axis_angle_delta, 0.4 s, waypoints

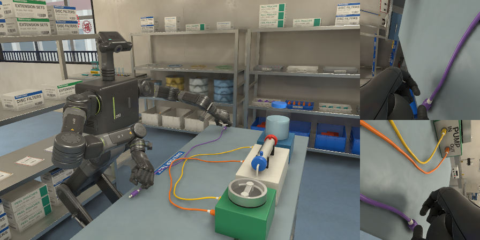R 355 -285 26, -14 -57 -81, 99 -15 -7, 9, tips 17 30 107, 18 64 108, 6 43 74, -10 40 66, -21 39 59. L 433 522 25, -3 57 -82, -100 -3 1, 9, tips 18 -30 106, 18 -64 108, 7 -43 74, -10 -40 66, -21 -39 60. Base. Camera 940 -1023 590, -45 84 -31, 89 46 -3

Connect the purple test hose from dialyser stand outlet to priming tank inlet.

right position: -0.5 -0.3 -2.4; rotation: -0.79 0.57 -0.23 1.0; gripper: 0.2; thumb: 0.0 0.5 0.0; index: 0.0 -0.5 0.0; middle: 0.0 0.0 0.0; ring: 0.0 0.0 0.0; little: 0.0 0.0 -0.1
left position: 0.0 0.0 -2.4; rotation: 0.89 0.08 0.45 2.2; gripper: 0.3; thumb: 0.0 -0.4 0.0; index: 0.1 0.5 0.0; middle: 0.0 0.0 0.0; ring: 0.0 -0.1 0.0; little: 0.0 0.0 0.0
base: 0.0 0.0 0.0
